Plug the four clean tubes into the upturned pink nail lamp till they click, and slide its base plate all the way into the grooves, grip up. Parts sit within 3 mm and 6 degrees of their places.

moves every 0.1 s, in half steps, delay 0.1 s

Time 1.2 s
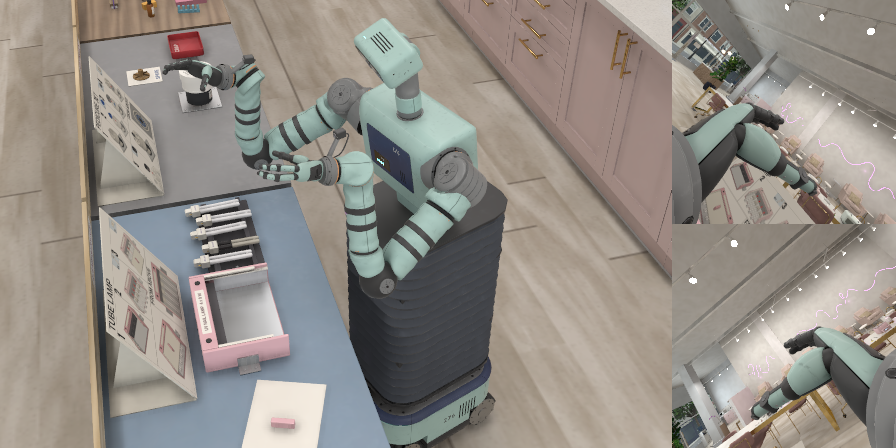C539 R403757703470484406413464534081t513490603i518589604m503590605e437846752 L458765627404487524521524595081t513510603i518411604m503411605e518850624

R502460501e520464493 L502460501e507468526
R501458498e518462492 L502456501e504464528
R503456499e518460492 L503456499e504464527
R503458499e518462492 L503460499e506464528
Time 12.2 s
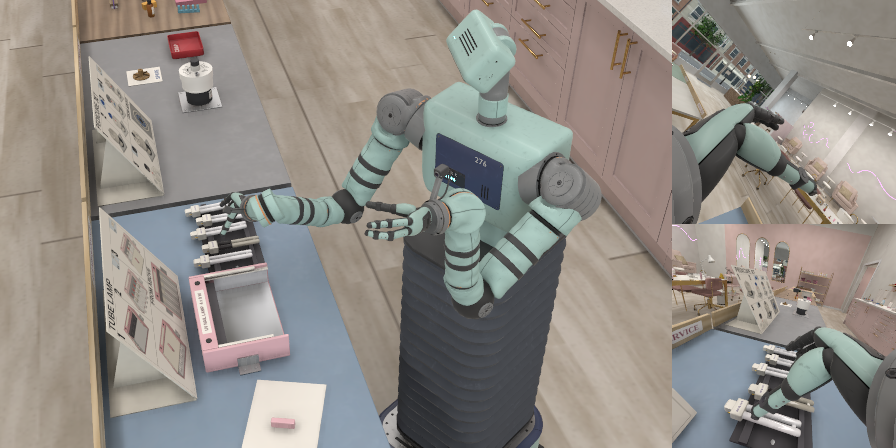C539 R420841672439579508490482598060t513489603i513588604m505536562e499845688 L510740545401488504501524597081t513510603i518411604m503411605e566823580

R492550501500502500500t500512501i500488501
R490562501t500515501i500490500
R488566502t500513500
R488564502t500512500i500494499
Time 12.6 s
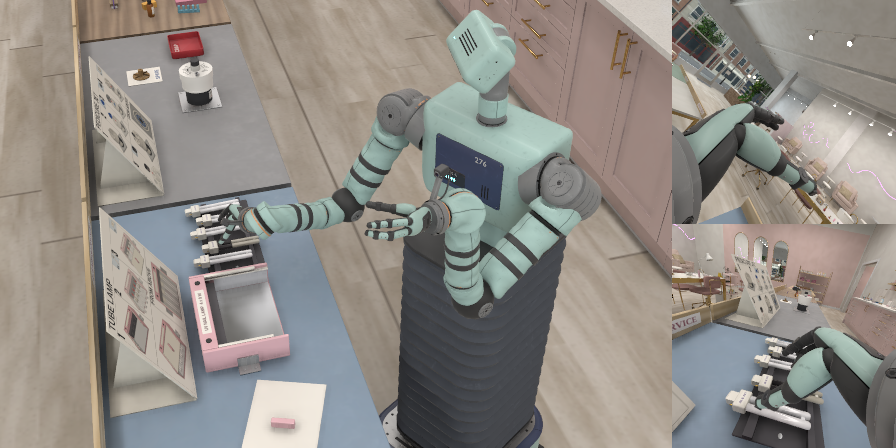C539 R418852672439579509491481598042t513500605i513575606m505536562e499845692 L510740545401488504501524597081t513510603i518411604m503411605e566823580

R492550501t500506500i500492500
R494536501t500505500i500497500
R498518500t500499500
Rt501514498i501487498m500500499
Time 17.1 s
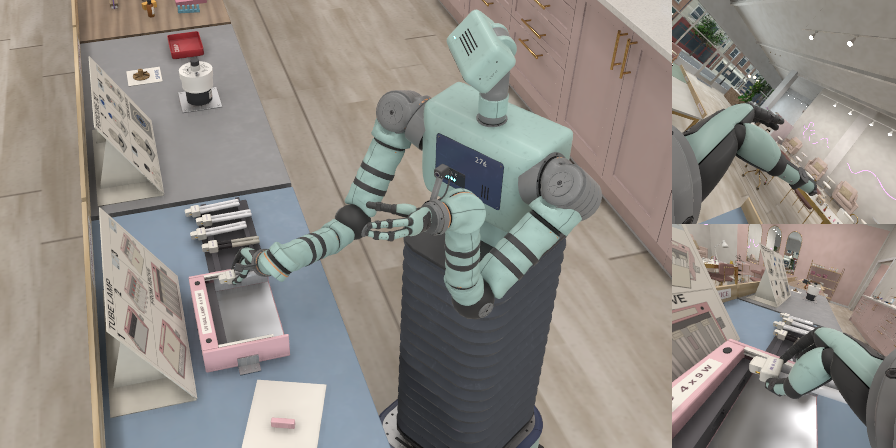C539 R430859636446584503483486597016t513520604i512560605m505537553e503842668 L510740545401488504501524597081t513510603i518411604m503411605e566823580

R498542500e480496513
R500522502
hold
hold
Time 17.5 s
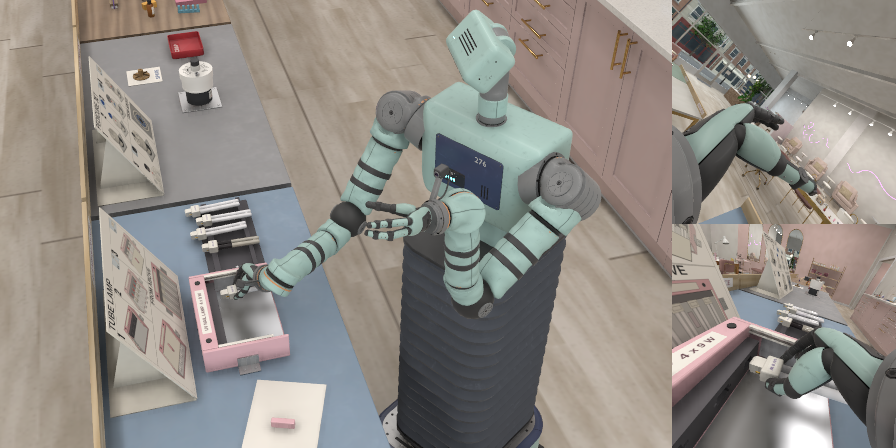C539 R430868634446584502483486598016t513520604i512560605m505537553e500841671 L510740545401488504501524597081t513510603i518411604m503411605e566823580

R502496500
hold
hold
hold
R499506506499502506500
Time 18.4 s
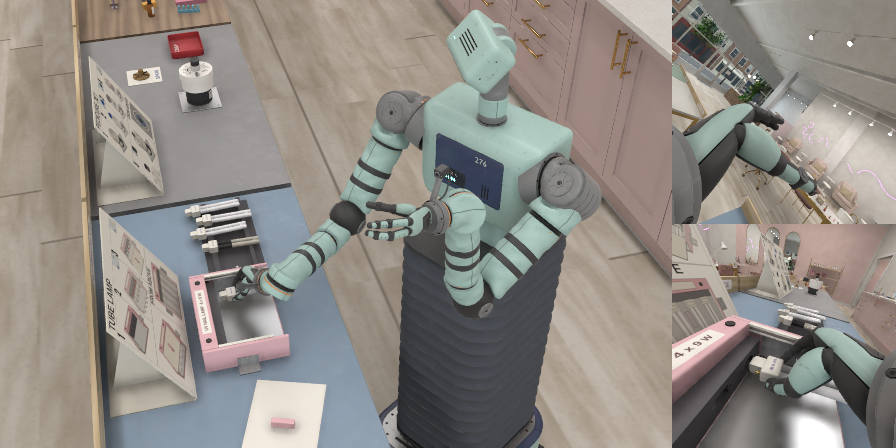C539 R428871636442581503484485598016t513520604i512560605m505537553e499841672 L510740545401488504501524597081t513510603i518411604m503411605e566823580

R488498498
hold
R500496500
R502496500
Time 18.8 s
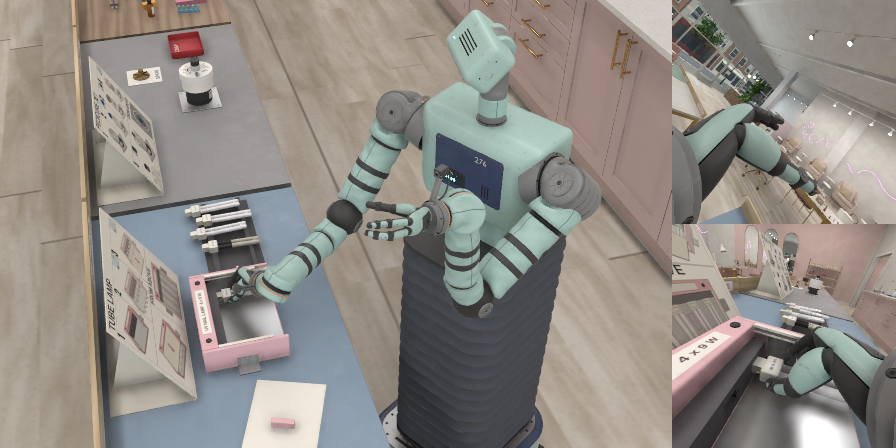C539 R426872636440580503485486598016t513520604i512560605m505537553e498840672 L510740545401488504501524597081t513510603i518411604m503411605e566823580

hold
R502496500t500520494i503480494
R496496499t502532487i505469487
R490496497t504539481i507463481
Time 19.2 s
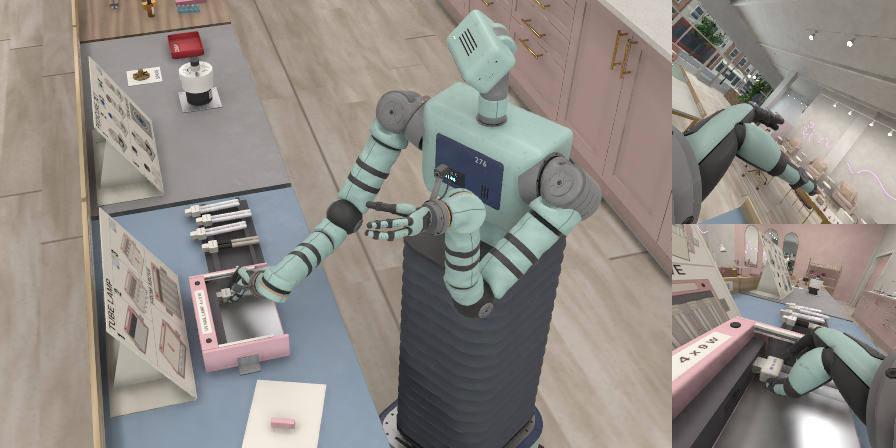C539 R425872636440580503485486598016t513520604i512559605m505537553e498840672 L510740545401488504501524597081t513510603i518411604m503411605e566823580

R490496497
R490496497t505538481i506462480
R486498496
R484500496
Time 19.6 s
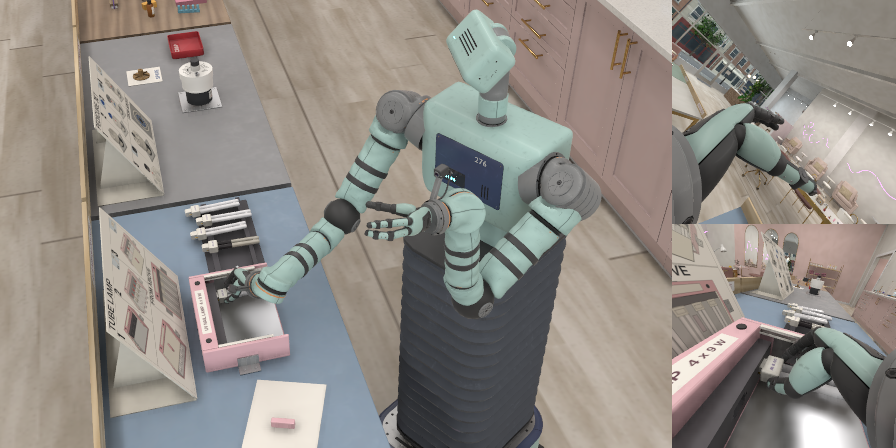C539 R423872635440580503485486598014t512522604i513559605m505537553e496839670 L510740545401488504501524597081t513510603i518411604m503411605e566823580

R482500498
R478504497
R480504497
hold
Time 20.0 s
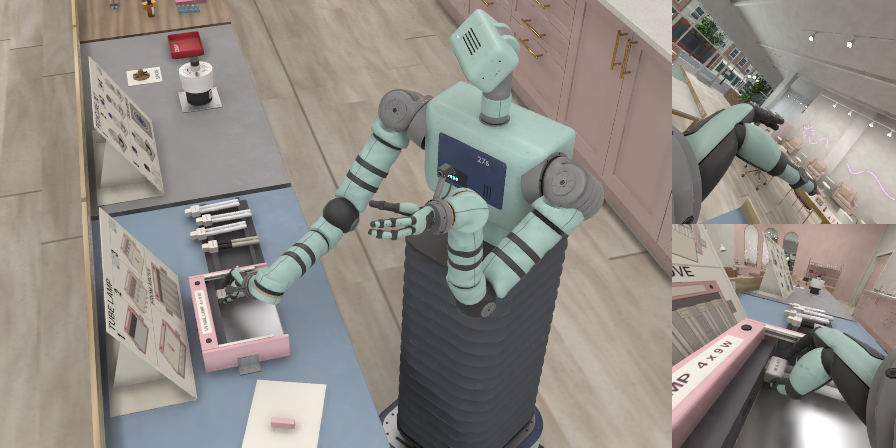C539 R421872634440580503486486598013t507523603i512561605m505537553e494837668 L512739546401487504501524597081t513510603i518411604m503411605e566823580

hold
hold
hold
R484502498t511538479i508458477
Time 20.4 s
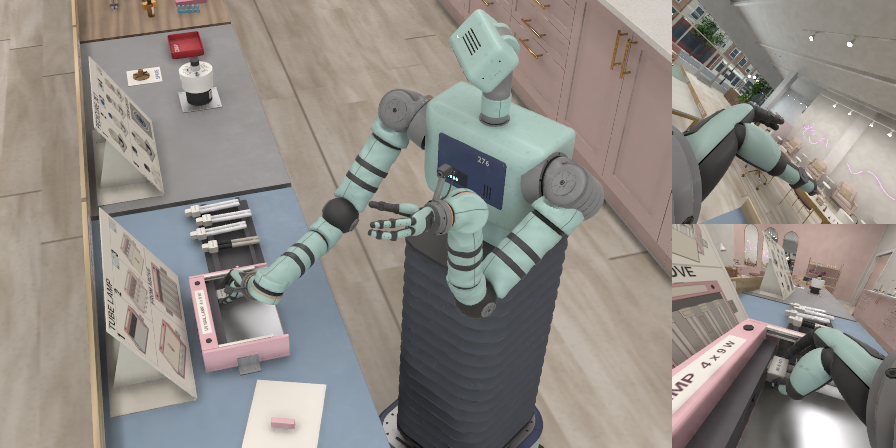C539 R421872634441580503486486598013t506524603i512561605m505537553e494837668 L511739545401487504501524597081t513510603i518411604m503411605e566823580

R482502496t511540477i509456475
R480504497t512540476i509455474
R480504499t513539477
hold
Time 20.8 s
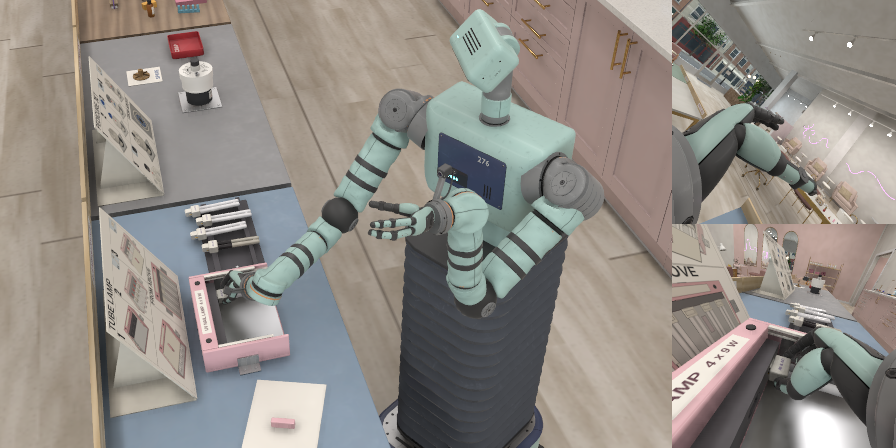C539 R420872633441581503486486598011t504527601i511564605m505537553e494836667 L512739545401487504501524597081t513510603i518411604m503411605e566823580

hold
hold
R491502505
R499500506
R503496506
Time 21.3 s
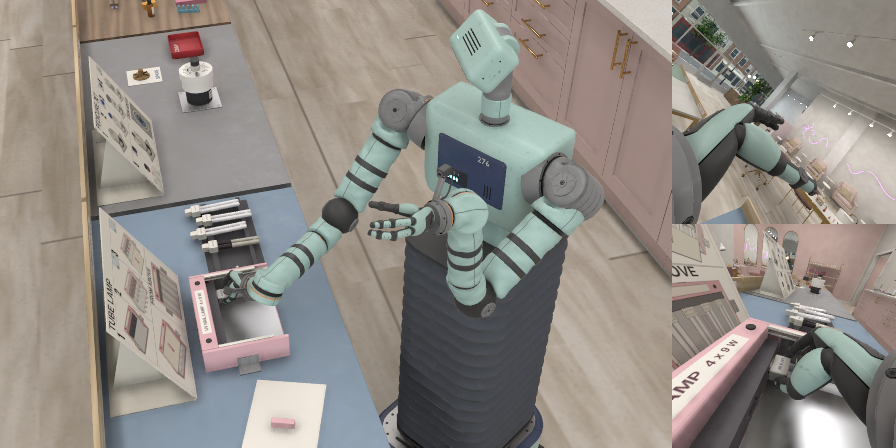C539 R421872633441580503486486598011t506527602i512564605m505537553e494836667 L511739545401488504501524597081t513510603i518411604m503411605e566823580

R505494507
R505494507
hold
hold
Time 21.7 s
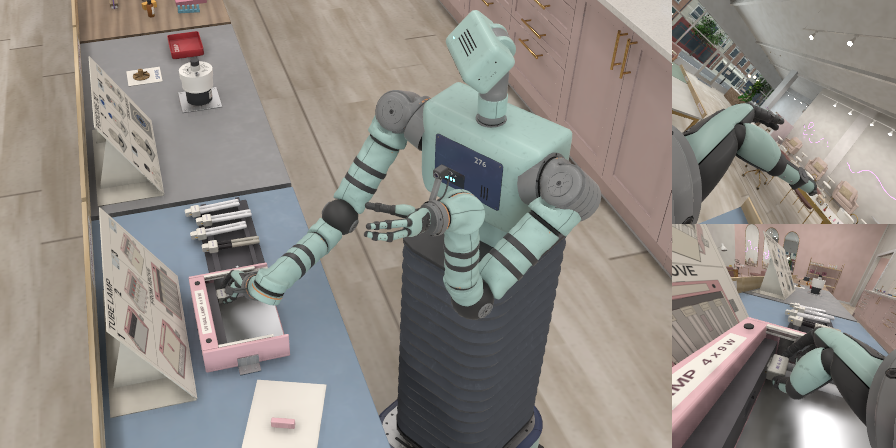C539 R421872634441581502485486598011t508527602i513564605m505537553e495838669 L510740545401488504501524597081t513510603i518411604m503411605e566823580

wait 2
Rt507531485i505462484
Rt502511497i501486498
Rt500499500i500501500
Ri500502500
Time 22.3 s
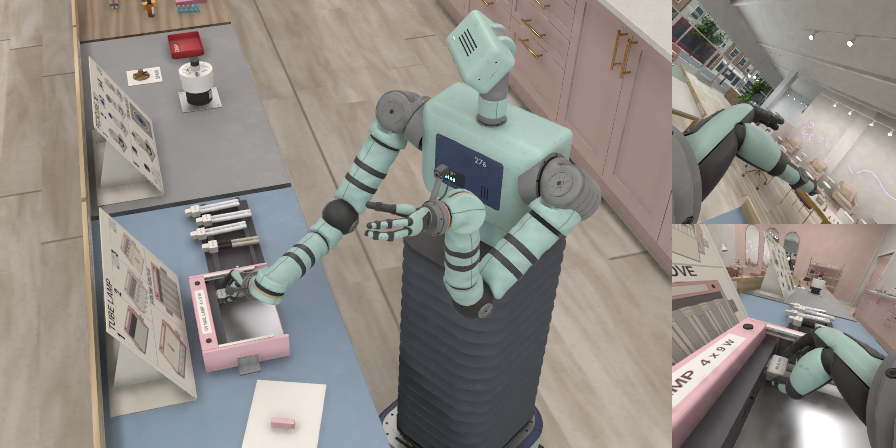C539 R422872634441580502485486598013t507525603i513563605m505537553e495838669 L510740545401488504501524597081t513510603i518411604m503411605e566823580

Rt501500499i500503500
Rt501500499i500503500
Rt501498500i500504500
Ri500503500
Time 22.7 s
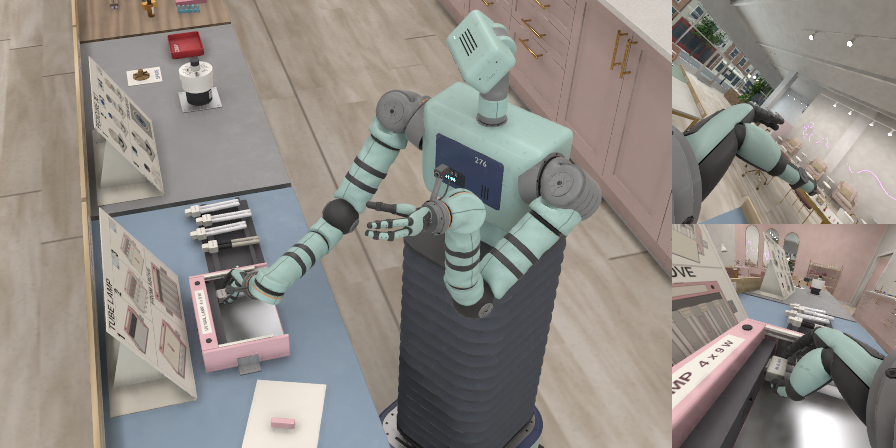C539 R422872634440580503485486598017t507522602i513566605m505537553e495838669 L510740545401488504501524597081t513510603i518411604m503411605e566823580

Rt500499500i500500499
R506496503500500498500i500497500
R510496503501498496500i500496500
R511498506499498494500i500496500
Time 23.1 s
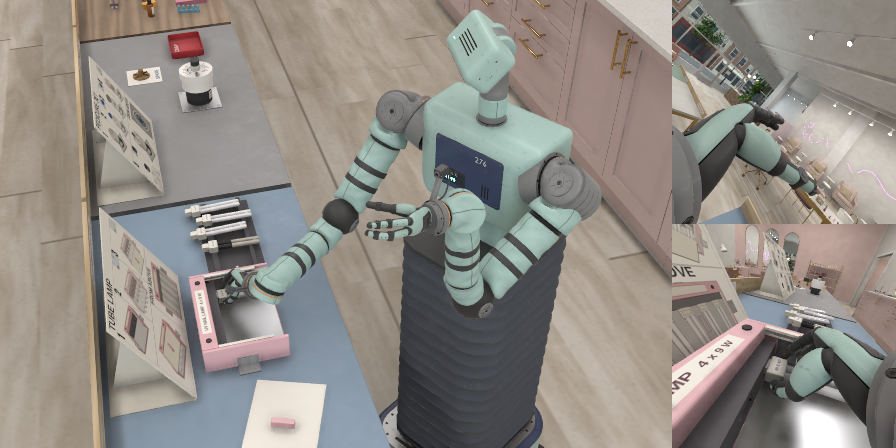C539 R422872634441581503485486598019t508521602i513567605m505537553e495838669 L510740545401488504501524597081t513510603i518411604m503411605e566823580

R511498506499500494500
R511498506499500494500t501498500i500499500m500500501
R511498506499500496500
R511498506499500496500e499502508
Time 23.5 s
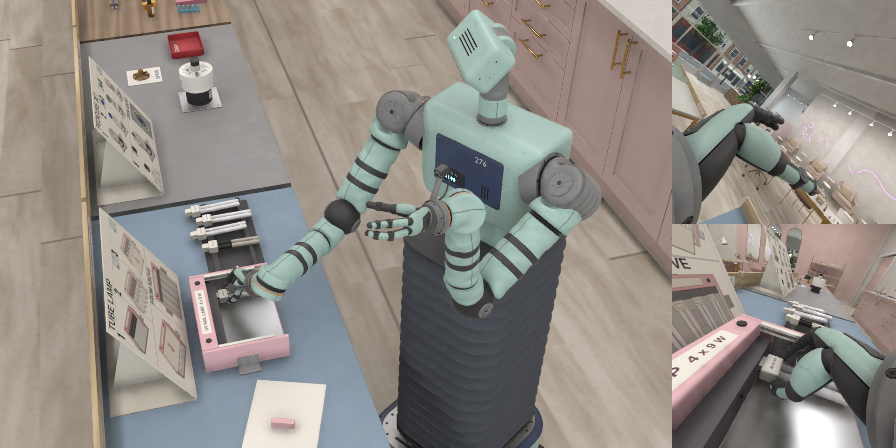C539 R424872635445583502484487598018t508520602i513564605m505537553e497839671 L510740545401488504501524597081t513510603i518411604m503411605e566823580

R512496504499498494500t501497501m500499502
R508496503t502495501m500499505
Rt503495501i500501500m500499506
Rt503497501m500500505
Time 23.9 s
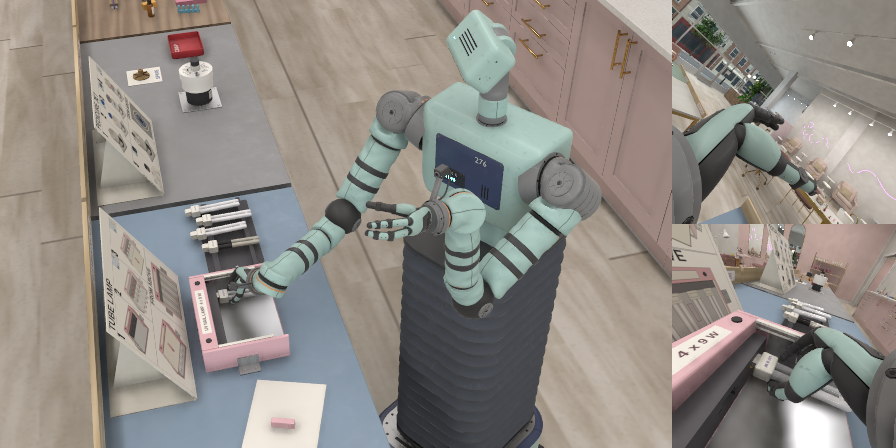C539 R426873636448585500482489598021t509517603i513564605m505536556e497840672 L510740545401488504501524597081t513510603i518411604m503411605e566823580

Rm500500504
Rt501503501i499498501
Rt501505501i500496501
Ri500496500
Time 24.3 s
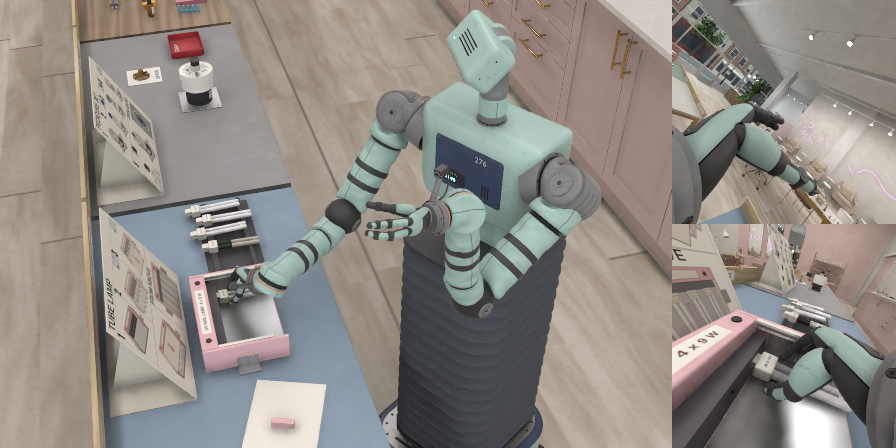C539 R426873636448585500482489598023t512514604i513564605m505536562e497840672 L510740545401488504501524597081t513510603i518411604m503411605e566823580

Rt500505500i500494500
Rt500505500i500494500
Rt500505500
Rt500502500i500499500
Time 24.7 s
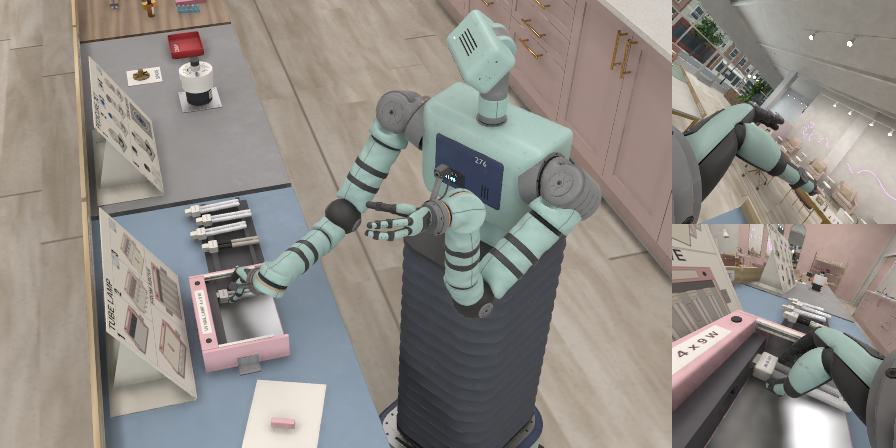C539 R426873636448585500482489598015t513520605i513559606m505536562e497840672 L510740545401488504501524597081t513510603i518411604m503411605e566823580

Rt501507498i501492498
Rt502514496i502485496m500500498
Rt502519494i503480493m500500497
hold
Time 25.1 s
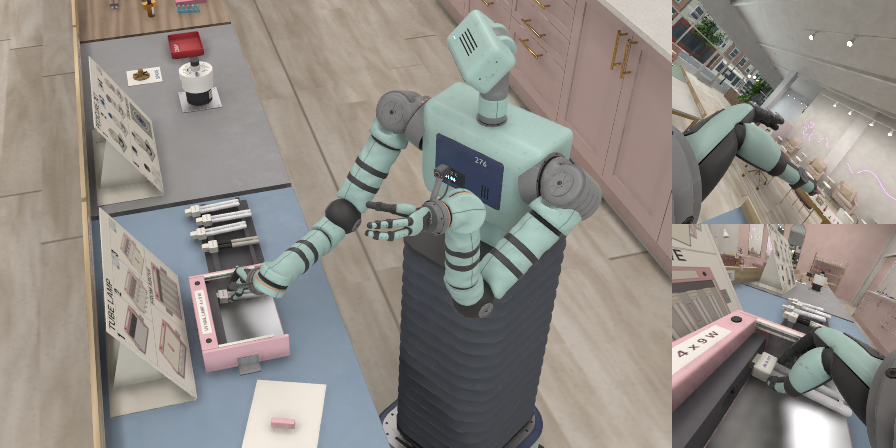C539 R426873636448585500482489598010t512523604i513555605m506536561e497840672 L510740545401488504501524597081t513510603i518411604m503411605e566823580

R506496503t502515496i502485495m500500497
R508496503t501509498i500491498m500500497
R504498501t501506499i499495499
R496498499m500500497
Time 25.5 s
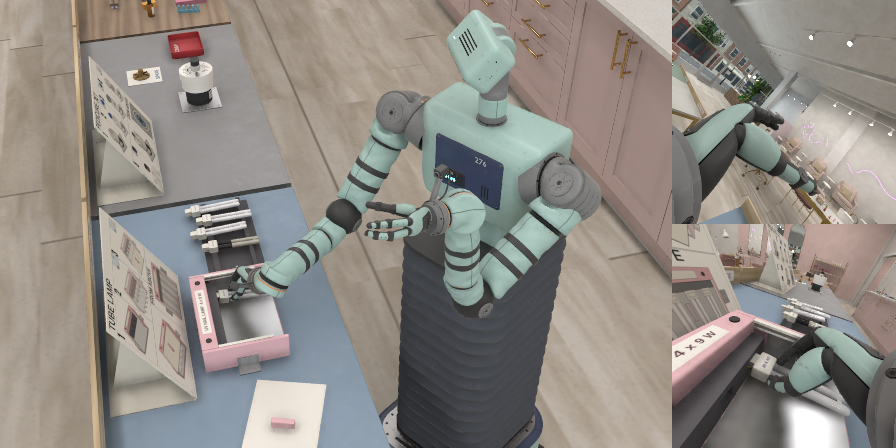C539 R426872636448585501482488598009t512523604i514554605m506536557e497840673 L510740545401488504501524597081t513510603i518411604m503411605e566823580

R486500496
R480502495m500501499
R478506497m500501501
R476508497t504505499
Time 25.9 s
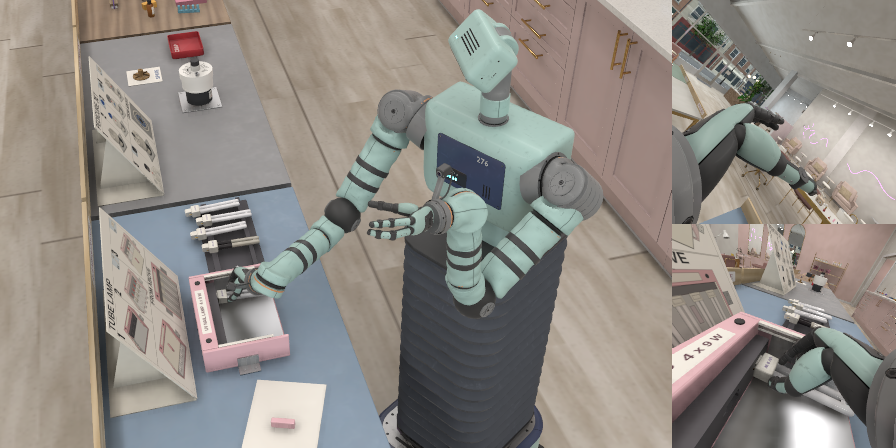C539 R425872635448585501482488598010t510524604i512556605m506537555e496839671 L511739546401487504501524597081t513510603i518411604m503411605e566823580

R476508497500500500500t504505499m500500502
hold
Ri501490498
Rt505506499i502489498
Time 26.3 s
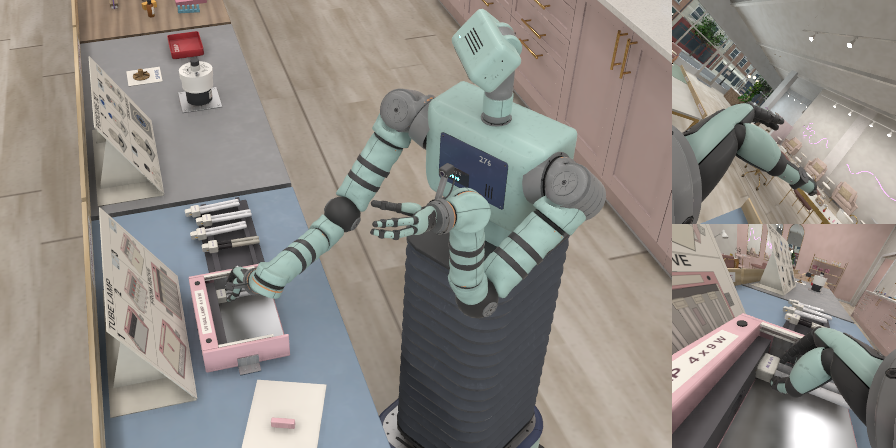C539 R424872635447585501483488598009t509525603i512558605m506537557e495837670 L512739546401487504501524597081t513510603i518411604m503411605e566823580

hold
Rt505508498i502487497m500500499
R482512500
R488510500t505510498i503485496
R495508503
R501506504t505512497i503483495m500500498
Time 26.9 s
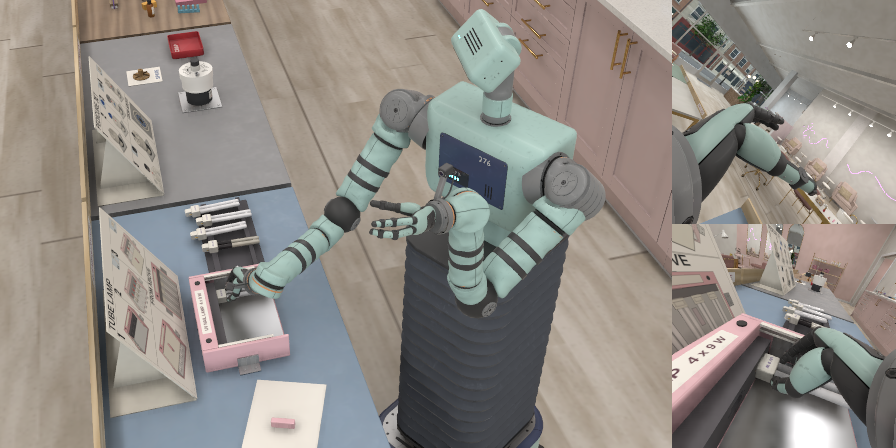C539 R424872635447585501483488598009t509525603i512557605m506537556e495838670 L512739546401487504501524597081t513510603i518411604m503411605e566823580

R505504505t504514496i502483495
hold
R502502502
hold
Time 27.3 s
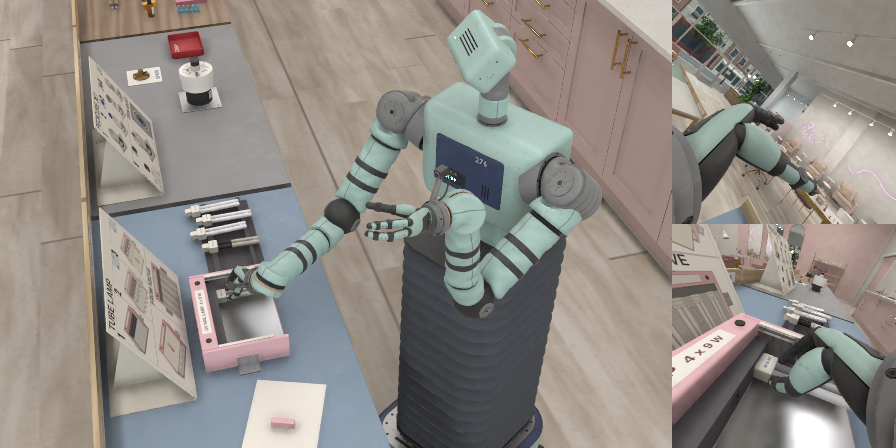C539 R425872635447585501483488598009t511524604i513556605m506537555e496839671 L510740545401488504501524597081t513510603i518411604m503411605e566823580

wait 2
Rt501508498i501492498
Rt500501500i500500501
Rt500499500i500501500
Rt500498500i500501500
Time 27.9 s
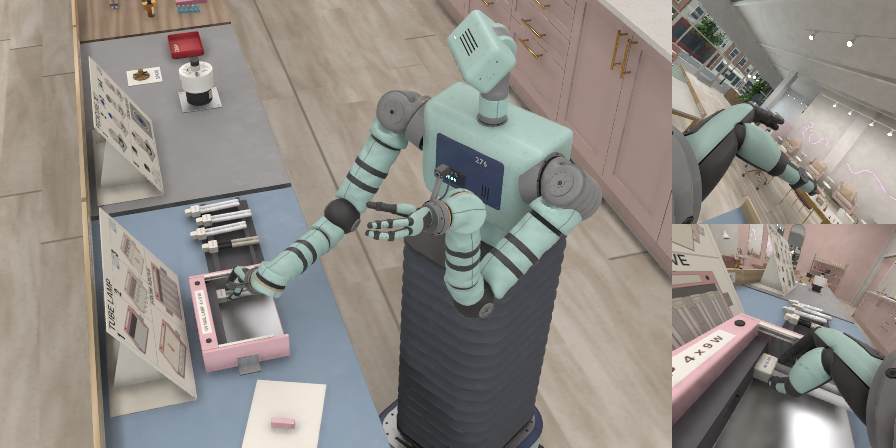C539 R425872635447585501482488598011t511523604i513557606m506537554e496839671 L510740545401488504501524597081t513510603i518411604m503411605e566823580

Rt500498500i500501499
Rt500497500i500502500
Rt501494500i500505500m500500503
Rt502493500i500506500m500500505
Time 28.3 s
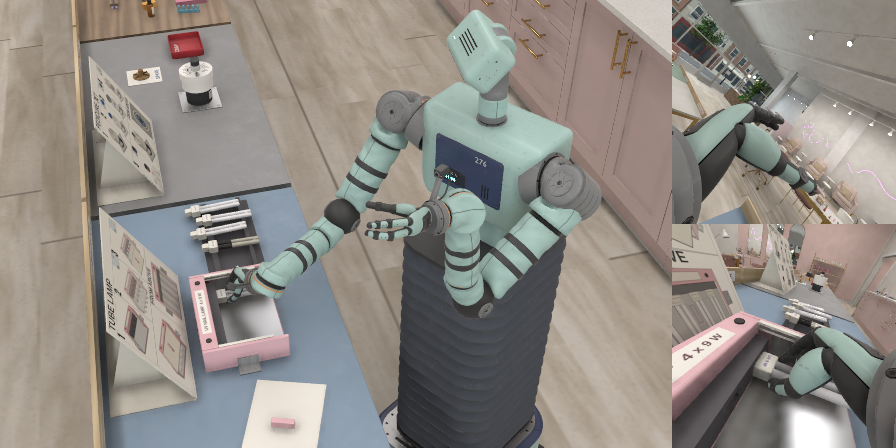C539 R425872636448585501483488598015t511521604i513559605m506537554e496839671 L510740545401488504501524597081t513510603i518411604m503411605e566823580

Rt502496500i500503500m500500505
Rm500500505
R506486501
R510470499
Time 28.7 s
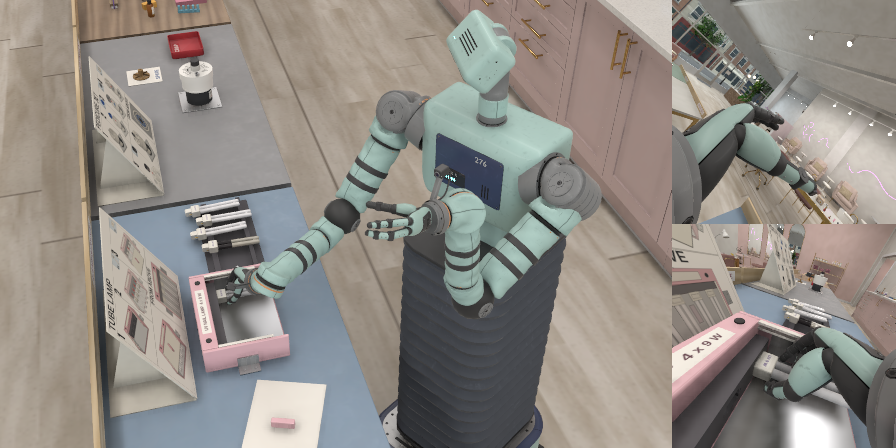C539 R425872636448585501482488598022t513516604i513563605m506537561e496839671 L510740545401488504501524597081t513510603i518411604m503411605e566823580

R516446500
R522424501
R517424523498498502500e515512508
R504444561493496505500e508520547
